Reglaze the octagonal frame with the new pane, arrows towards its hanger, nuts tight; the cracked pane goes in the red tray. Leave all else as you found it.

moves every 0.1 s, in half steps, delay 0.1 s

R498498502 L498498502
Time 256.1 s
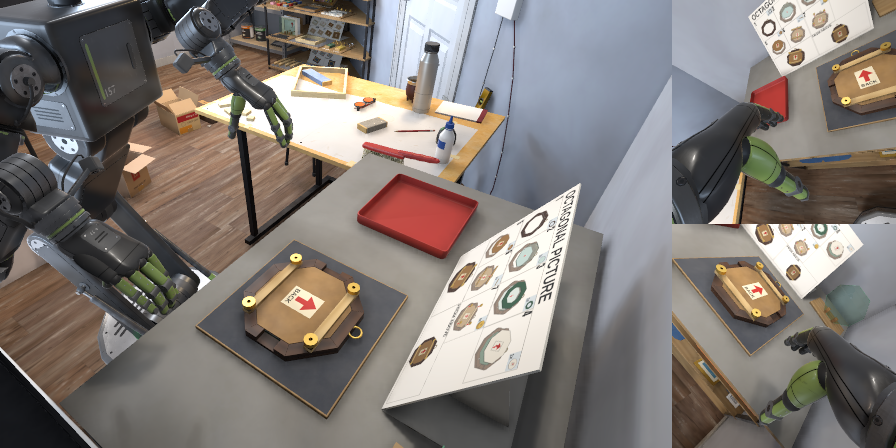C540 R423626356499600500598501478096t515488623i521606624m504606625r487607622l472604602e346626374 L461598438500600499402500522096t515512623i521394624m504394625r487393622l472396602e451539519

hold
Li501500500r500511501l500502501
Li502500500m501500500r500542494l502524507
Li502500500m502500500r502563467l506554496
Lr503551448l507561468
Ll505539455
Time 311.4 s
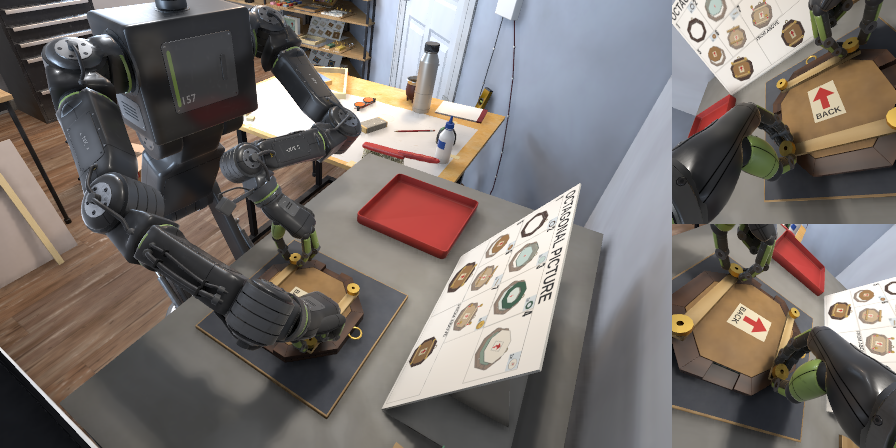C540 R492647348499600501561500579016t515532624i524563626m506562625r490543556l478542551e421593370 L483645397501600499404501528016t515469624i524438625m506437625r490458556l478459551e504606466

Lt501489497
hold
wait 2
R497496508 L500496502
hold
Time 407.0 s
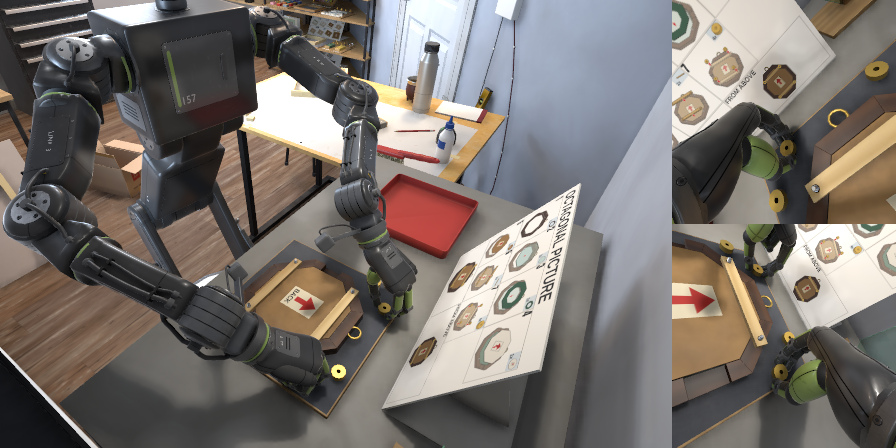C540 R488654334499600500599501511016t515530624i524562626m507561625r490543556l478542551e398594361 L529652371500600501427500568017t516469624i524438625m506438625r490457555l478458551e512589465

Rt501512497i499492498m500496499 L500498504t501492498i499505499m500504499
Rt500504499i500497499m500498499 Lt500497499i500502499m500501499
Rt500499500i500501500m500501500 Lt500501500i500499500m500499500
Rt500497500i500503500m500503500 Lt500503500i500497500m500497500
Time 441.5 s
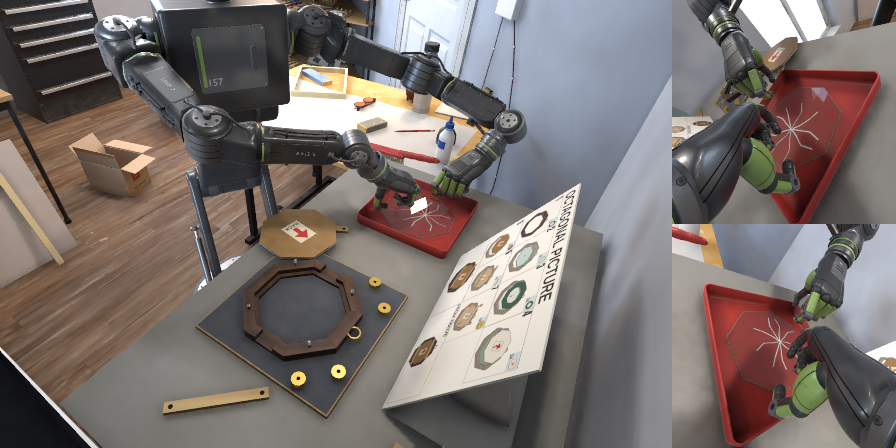C540 R541647444509600503596490525026t516519607i516576608m506544574r490541566l479539559e439590424 L577646457490599496590510541026t517481606i516424608m506456574r490460566l478461560e559590522

R494496503 L494496501
R492496501 L492496501
hold
hold
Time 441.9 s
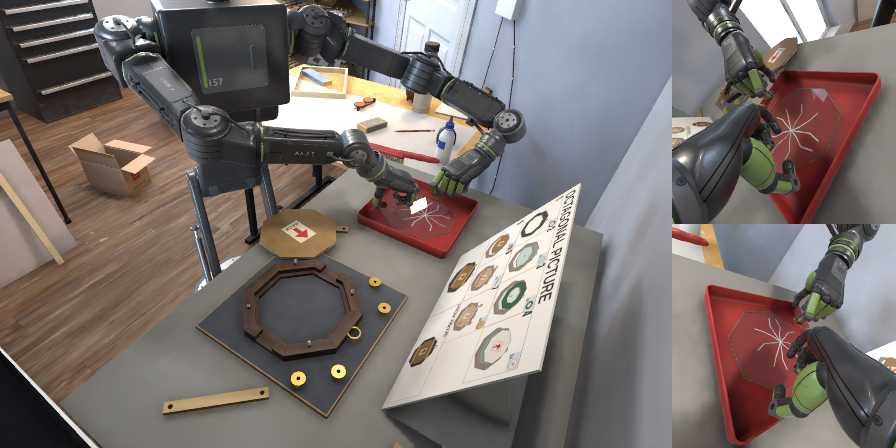C540 R541647445509599503596490525026t516519607i516576608m506544574r490541566l479539559e439590424 L576646457490599496591510541026t517481606i516424608m506456574r490460566l478461560e559590522

hold
R496498502 B500500501
B500498505
B500494514
B501489524
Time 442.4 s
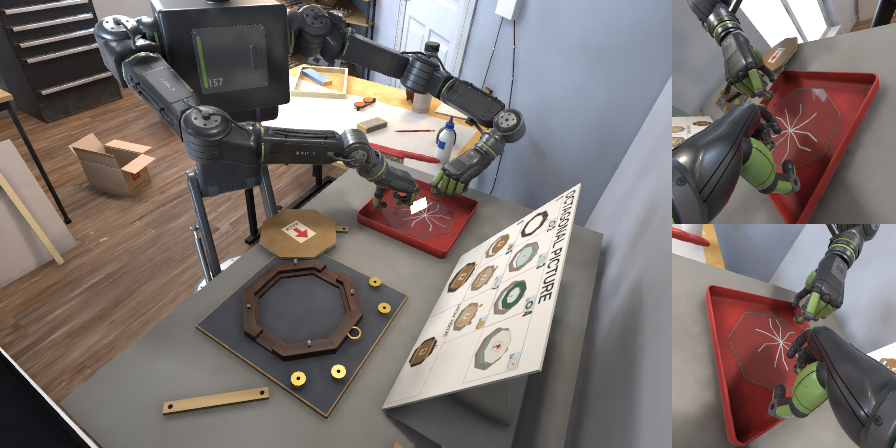C540 R541647446509600503596490526026t516519607i516576608m506544574r490541566l479539559e439590424 L576646458490599496590511542026t517481606i516424608m506456574r490460566l478461560e559590523

B501485533
B501481541
B501477550
B502474558
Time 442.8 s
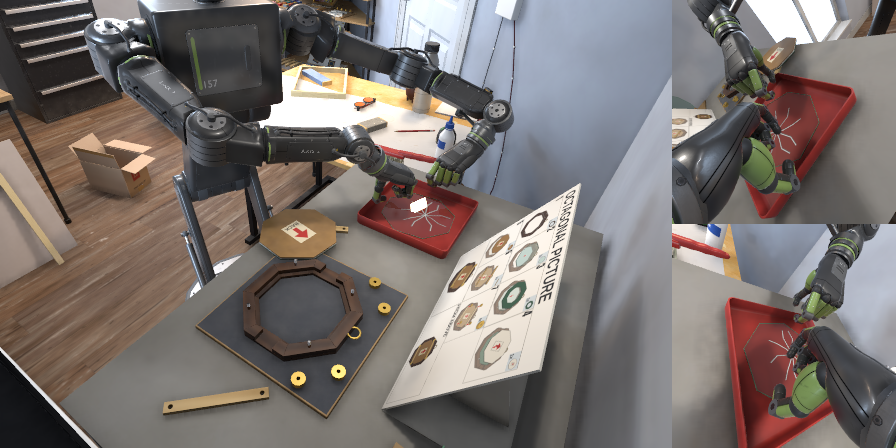C540 R541647454509600504593490536026t516519607i516576608m506544574r490541566l479539559e441590422 L575646470491599495585510551026t517481606i516424608m506456574r490460566l478461560e552590532

B503472564
L496498500 B503470569
B503467574
B503465578
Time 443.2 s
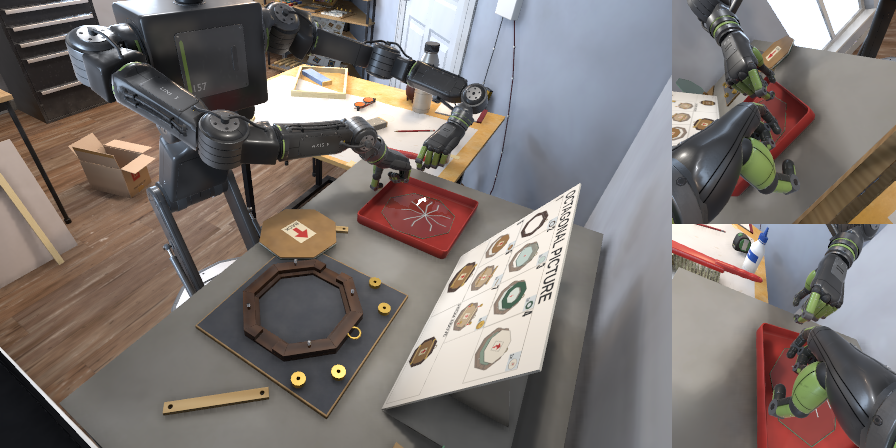C540 R539647470508600506584490553026t516519607i516576608m506544574r490541566l479539559e447590419 L569646493492599494573510567026t517481606i516424608m506456574r490460566l478461560e535590548

B504464581
B504464582
B504463583
B503464581
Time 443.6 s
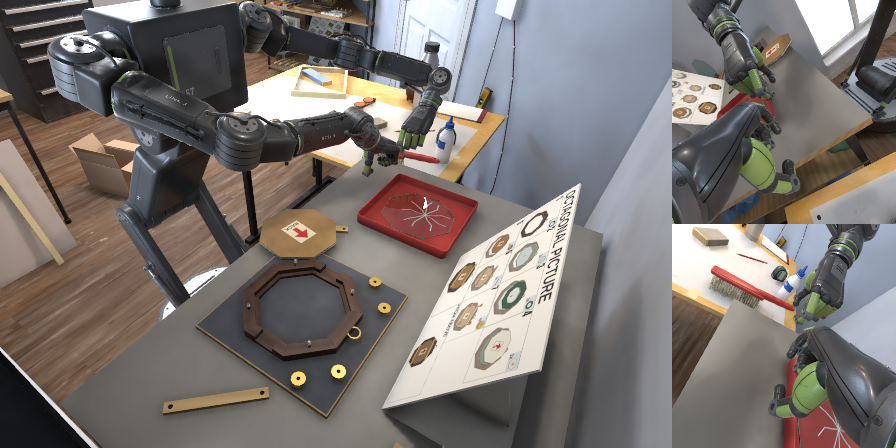C540 R532647489506600508569490572026t516519607i516576608m506544574r490541566l479539559e456590417 L556646518494599492555510583026t517481606i516424608m506456574r490460566l478461560e510590564

B503465580
B504466577
B504468573
B503470568
